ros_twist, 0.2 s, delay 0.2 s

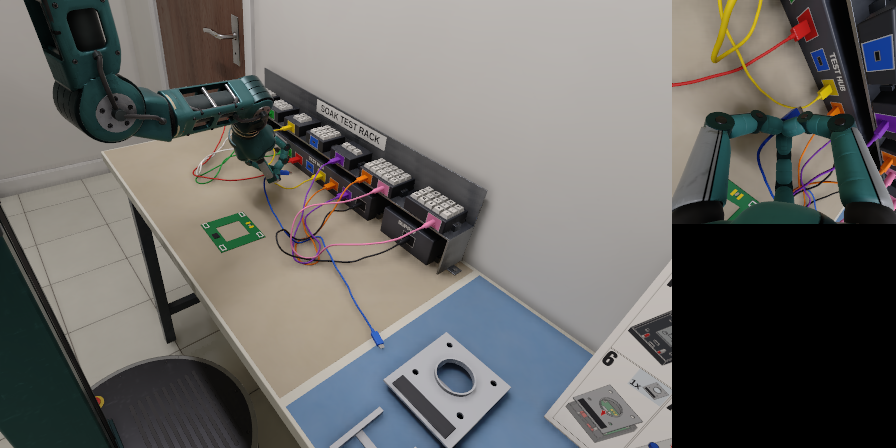R 441 100 61, 55 -2 -84, 40 -87 28, 0, tips 0 -10 136, 5 3 135, -9 5 135. Base. Camera -30 -603 554, 56 57 -60, 76 -64 9

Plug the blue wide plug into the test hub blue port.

twist: {linear: {x: 0.109, y: 0.019, z: -0.050}, angular: {x: 0.00, y: -0.23, z: 0.16}}
gripper: {position: 0.000}
thumb: {thumb_x: 0.000, thumb_y: 0.000, thumb_z: 0.000}
index: {index_x: 0.000, index_y: 0.000, index_z: 0.000}
middle: {middle_x: 0.000, middle_y: 0.000, middle_z: 0.000}
cmd_vel: {linear: {x: 0.000, y: 0.000}, angular: {z: 0.00}}
